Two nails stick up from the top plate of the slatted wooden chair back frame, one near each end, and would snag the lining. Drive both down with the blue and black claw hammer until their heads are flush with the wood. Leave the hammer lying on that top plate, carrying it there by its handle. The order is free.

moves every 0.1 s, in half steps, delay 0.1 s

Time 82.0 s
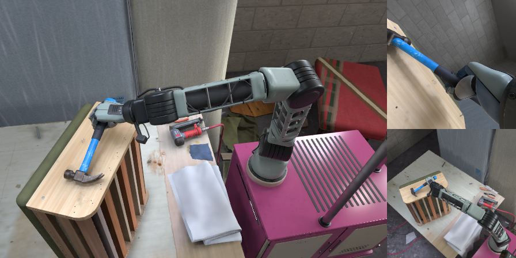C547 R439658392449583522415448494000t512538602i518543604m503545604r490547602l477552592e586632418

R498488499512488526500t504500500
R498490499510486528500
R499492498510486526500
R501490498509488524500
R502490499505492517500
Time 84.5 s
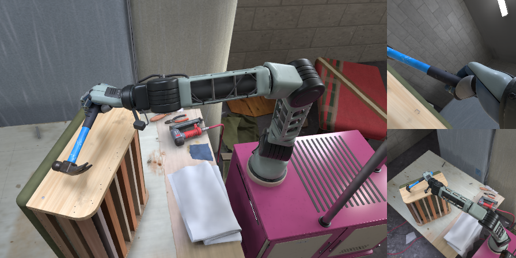C547 R437639387437578508422437504000t510542600i517539603m504545604r490542600l477548591e585632420

R504478484468510482500
R503480482470510483500
R503484480470510483500
R501484481468510484500
R503486480468510484500
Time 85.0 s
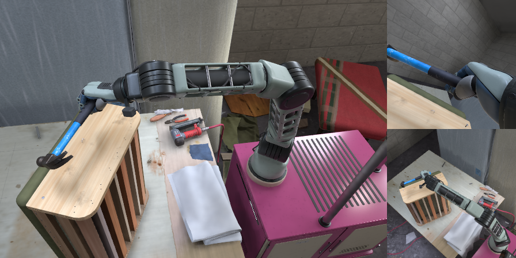C547 R438634382452587492415455527000t510542600i517539603m504545604r490542600l477548591e577634418

R503488480470510483500
R503488480470510482500
R502492479470510482500
R505492480470510483500
R504494478468510484500
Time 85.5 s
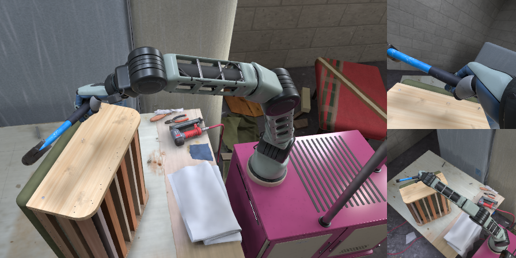C547 R438633375465590472413480545000t510542600i517539603m504545604r490542600l477548591e568638415

R502496479468510484500
R502498479470510483500
R502498479470510483500
R502500477470508483500
R504500476471508485500
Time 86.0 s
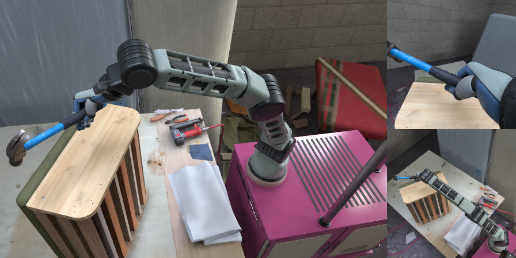C547 R438633367477583450418511556000t510542600i517539603m504545604r490542600l477548591e556643413

R504500476471510485500i499485491
R504500478471510485500
R502500487481506491500
hold
hold
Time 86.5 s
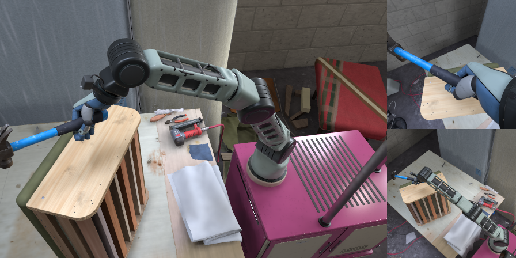C547 R439634361483574435425533557000t511542600i517540603m504545604r490542600l477548591e552645413

hold
hold
R519624517533500470500
R538730531562500441500
R530654517543500461500
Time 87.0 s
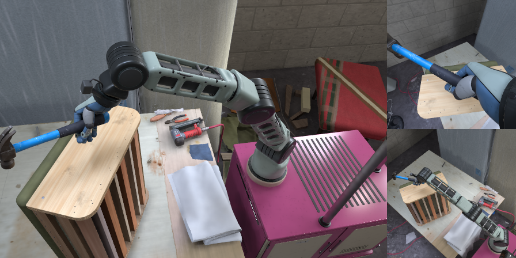C547 R441645364490581442428534560000t511543600i517539603m504545604r490542600l477548591e553645412

R510512506508498498500m500490495
R497422497484498523500e513490509
R489384491473498537500t507525483
R489364491469498544500
R488370493470498542500i499484491
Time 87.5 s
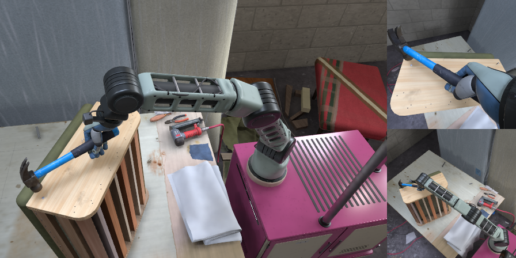C547 R443651364493586449428531562000t511543600i517540603m503545604r490542600l477548591e556644410

R493418496480500526500
hold
R501494498
hold
hold
